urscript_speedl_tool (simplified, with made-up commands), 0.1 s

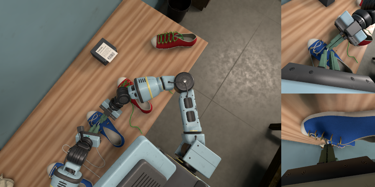R -205 1073 51, -61 54 -58, 74 12 -66, 1. L -223 1026 12, 18 79 58, 98 -10 -16, 9. Base. Camera 1175, 1 98 19, 100 -1 0

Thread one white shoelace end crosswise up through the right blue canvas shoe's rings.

right: speedl(in_tool([-0.006, -0.007, 0.010, -0.14, 0.06, -0.33]), a=5)
right: rq_move(255)
left: speedl(in_tool([-0.028, -0.017, -0.007, -0.29, -0.10, -0.18]), a=5)
left: rq_move(194)
set_base([0.000, 0.000, 0.00])
